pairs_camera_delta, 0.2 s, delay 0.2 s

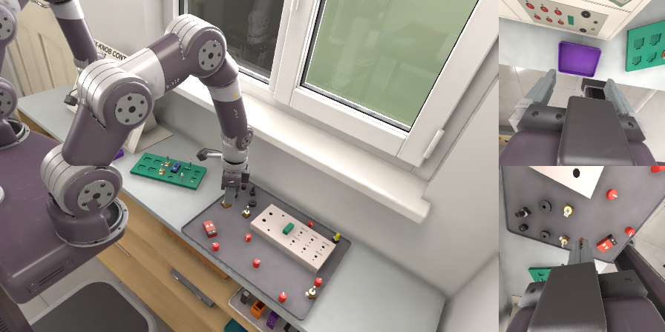R -57 93 954, -12 77 63, -7 63 -78, 5. L -486 -131 1084, -13 76 63, 78 47 -41, 94. Base. Camera 1507, 13 -77 -63

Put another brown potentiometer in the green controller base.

R: position x=-60 y=-50 z=+13 rotation rx=+4.4 ry=-26.7 rz=-21.1 grip=-5 | L: position x=+0 y=+0 z=+0 rotation rx=+0.0 ry=+0.0 rz=+0.0 | base forward=+0 left=+0 turn_left=+0.0
